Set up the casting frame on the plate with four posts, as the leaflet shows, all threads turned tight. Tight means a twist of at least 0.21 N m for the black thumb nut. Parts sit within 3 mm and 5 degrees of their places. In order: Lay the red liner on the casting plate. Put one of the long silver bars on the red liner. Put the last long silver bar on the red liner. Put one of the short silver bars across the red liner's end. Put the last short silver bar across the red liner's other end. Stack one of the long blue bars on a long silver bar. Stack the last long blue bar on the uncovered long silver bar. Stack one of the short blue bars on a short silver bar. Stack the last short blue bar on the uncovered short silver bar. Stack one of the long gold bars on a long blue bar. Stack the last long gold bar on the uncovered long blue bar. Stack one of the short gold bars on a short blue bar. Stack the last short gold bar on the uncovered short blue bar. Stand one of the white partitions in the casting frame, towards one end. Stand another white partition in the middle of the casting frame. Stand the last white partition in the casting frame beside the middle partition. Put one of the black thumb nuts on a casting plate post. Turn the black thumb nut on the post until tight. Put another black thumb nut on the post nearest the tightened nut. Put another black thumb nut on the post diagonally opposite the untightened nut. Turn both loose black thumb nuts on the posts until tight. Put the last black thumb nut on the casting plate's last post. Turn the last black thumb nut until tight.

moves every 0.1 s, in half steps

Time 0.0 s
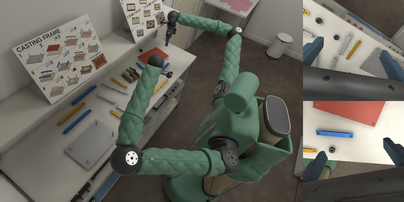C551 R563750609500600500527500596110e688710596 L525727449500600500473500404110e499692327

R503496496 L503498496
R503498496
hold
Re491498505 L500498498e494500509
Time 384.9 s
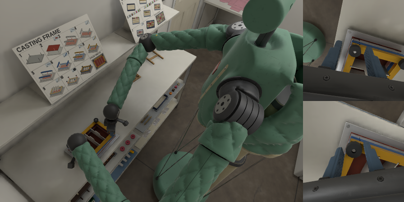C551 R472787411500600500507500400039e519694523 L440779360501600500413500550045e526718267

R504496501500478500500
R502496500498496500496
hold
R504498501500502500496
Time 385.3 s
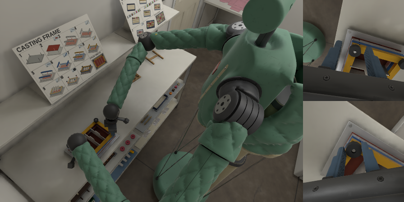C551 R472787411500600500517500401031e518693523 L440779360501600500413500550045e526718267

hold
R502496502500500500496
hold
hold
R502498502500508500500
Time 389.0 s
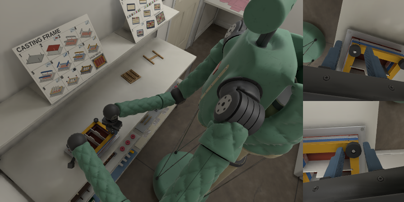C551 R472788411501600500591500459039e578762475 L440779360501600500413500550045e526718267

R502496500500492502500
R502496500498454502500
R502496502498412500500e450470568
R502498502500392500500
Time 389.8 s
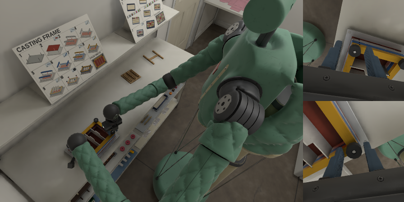C551 R472788411500600501572500570039e561750499 L440779360501600500413501550045e526718267

R504496501498388500500
R504496503498388500500e439442546
R502496502500386500500
R502496502500388498500
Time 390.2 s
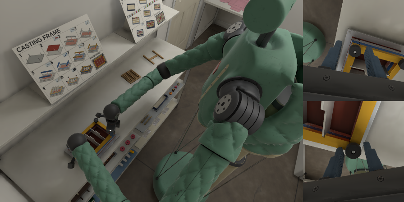C551 R472788411500600500506500600039e550738511 L440779359501600500413500550045e526718267

R504496501498388498500
R502496500498388500500e447440527
R502496500498388500500
R502494502500388500500
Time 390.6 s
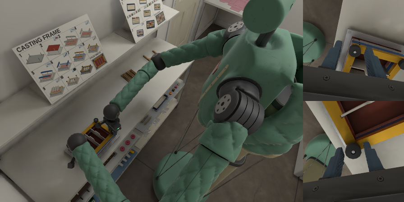C551 R472788411500600500422500563039e540726518 L440779360501600500413500550045e526718267

R504496503500388500500
R502496500500386500500
R502496500500388498500
R502496500498390498500e457442503
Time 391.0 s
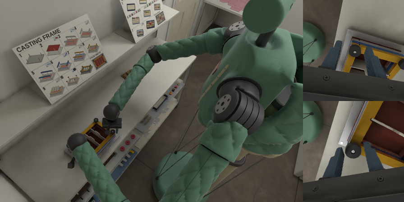C551 R472788411500600501401500484039e531714521 L440779360501600500413500550045e526718267

R502496502498388500500
R504496503500390500500
R504496501500388500500
R502496500498388500500
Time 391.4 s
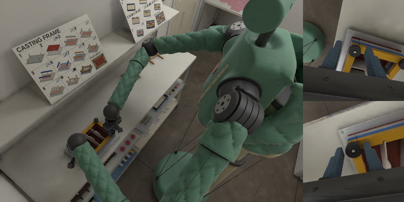C551 R472788411500600500447500415039e523702523 L440779360501600500413500550045e526718267

R502496500498388500500
R502496500500390500500
R504496501500396500496e468454484
R504496503500436500500
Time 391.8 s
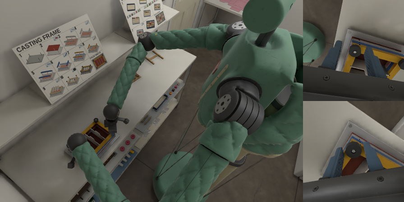C551 R472788411500600500526500404039e517691522 L440779360501600500413500550045e526718267

R502496502500478500500
R504498503500496500496
hold
R502498500500502500496
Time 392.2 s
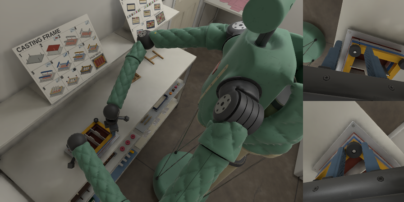C551 R472788411500600500536500407032e517690522 L440779360501600500413500550045e526718267

R502498500
R502496502500500500496
hold
R502496502500500500496
R502496502500508500500
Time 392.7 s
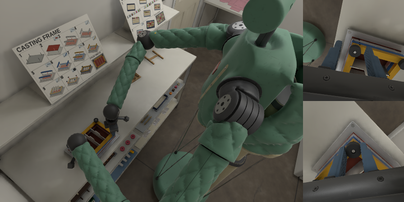C551 R472788411500600500536500407027e517690522 L440779359501600500413500550045e526718267

R502496502500548500500
R502496502500590500500
R502496502500608500500
R502496502500612500500
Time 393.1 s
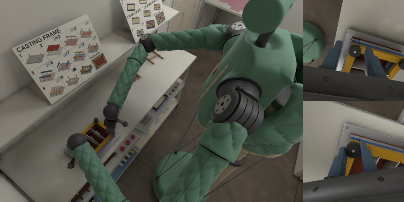C551 R472788411500600500482500402027e521697523 L440779359501600500413500550045e526718267

R502498500500614500500
R502498500500612500500e526550488
R502498500500610500500
R502498500500614500500
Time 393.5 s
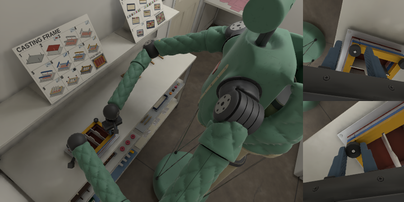C551 R472788411500600500414500450027e528708523 L440779360501600500413500550045e526717267

R502498500500610500500
R502498500500610500500
R502498500500612500500
R502498500500614500500e531552473
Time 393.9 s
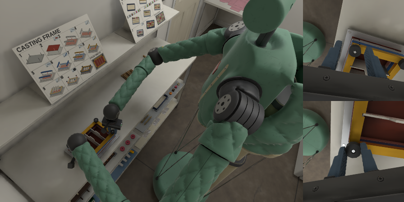C551 R472788411500600500405500531027e536721520 L440779359501600500413500550045e526718267

R500498500500612500500
R500498500500614500500
R500498500500610500500
R500498500500612500500
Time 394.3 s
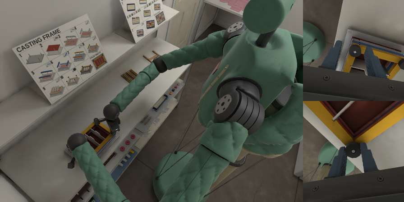C551 R472788411501600500450500587027e545733515 L440779359501600500413500550045e526718267

R500498500500612502500
R500498500500612502500e541550450
R500498500500612500500
R500498500500612500500
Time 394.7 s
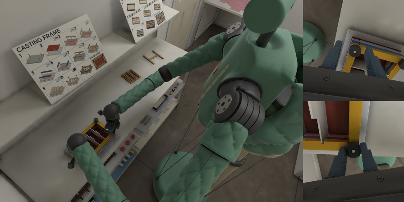C551 R472788411501600500541500591027e556744505 L440779359501600500413500550045e526718267

R500498500500614502500e544550433
R500498500500612502500
R500498502500612502500
R500498500500612500500e543536418
